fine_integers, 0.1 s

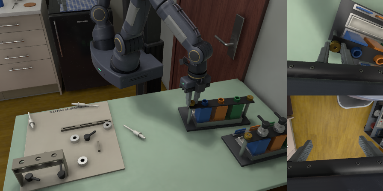R 250 -279 305, 0 0 -100, 0 100 0, 110. L -29 608 136, 0 1 -100, -100 7 0, 25. Base. Camera 510 1196 775, -37 -69 -62, -88 47 1
25035,-27866,30524,0,-31411,4,11000,-2903,60837,13554,-21334,22964,20,2481,0,0,0

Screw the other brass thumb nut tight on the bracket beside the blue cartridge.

25041,-27895,30516,0,-31412,-11,11000,-2852,60781,13587,-19469,24570,0,1933,4,1,-1
